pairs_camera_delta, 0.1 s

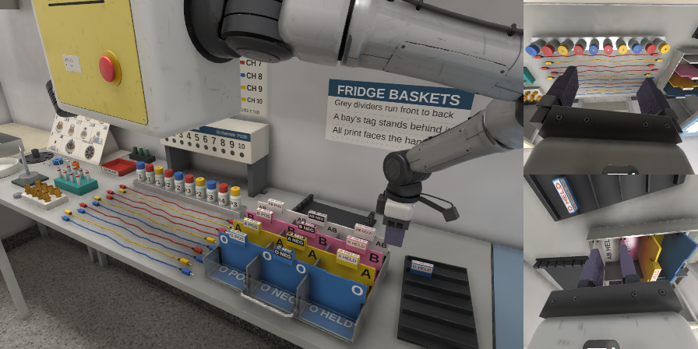R 306 141 795, 1 91 41, -46 37 -81, 27. L -254 -197 1161, 9 90 42, 75 21 -62, 94. Base. Camera 609, -1 -91 -41

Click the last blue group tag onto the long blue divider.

R: position x=+49 y=+8 z=+19 rotation rx=-0.1 ry=-1.4 rz=-1.0 | L: position x=+0 y=+0 z=+0 | base forward=+0 left=+0 turn_left=+0.0
